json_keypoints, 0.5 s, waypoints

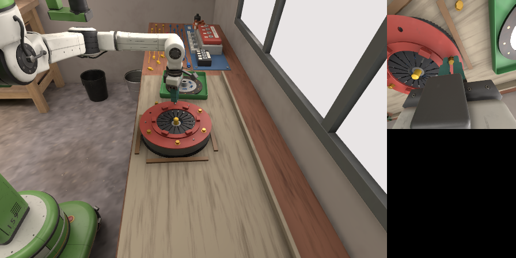R 686 369 126, 0 0 -100, 20 98 0, 13. Base. Camera 734 -451 696, 4 73 -68, 100 0 6
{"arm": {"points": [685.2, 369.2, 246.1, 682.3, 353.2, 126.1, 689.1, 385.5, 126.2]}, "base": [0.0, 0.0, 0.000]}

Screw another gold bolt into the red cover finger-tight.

{"arm": {"points": [685.7, 369.5, 235.7, 683.3, 356.0, 115.7, 689.1, 383.4, 115.7]}, "base": [-0.1, 0.1, 0.000]}
